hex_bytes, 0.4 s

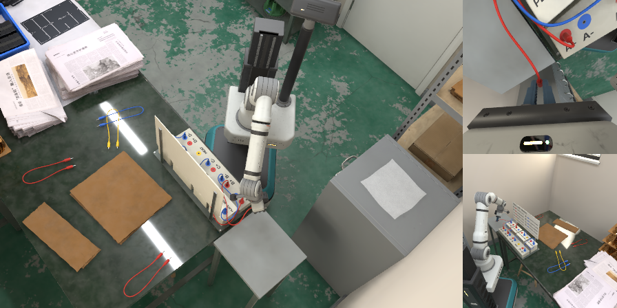R 312 1762 745, 34 94 5, -14 0 99, 11. Base. Camera 1888, 9 87 49, 99 -10 0

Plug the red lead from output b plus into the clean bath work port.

A0C8D2551801D3C7D7FFC800800800
